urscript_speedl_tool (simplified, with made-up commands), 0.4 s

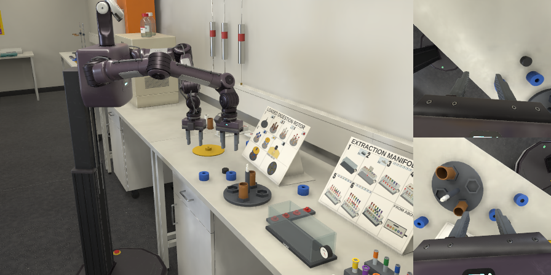R 85 607 1666, 0 100 -1, -86 1 51, 52. L -75 665 1895, 1 100 0, 93 -1 -36, 52. Base. Camera 810, -1 32 95, 100 2 0

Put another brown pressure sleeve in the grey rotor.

right: speedl(in_tool([0.003, -0.006, 0.004, 0.00, 0.00, 0.00]), a=5)
right: rq_move(135)
left: speedl(in_tool([-0.003, 0.006, 0.002, 0.01, 0.00, 0.00]), a=5)
left: rq_move(135)
set_base([-0.073, 0.129, -0.004])
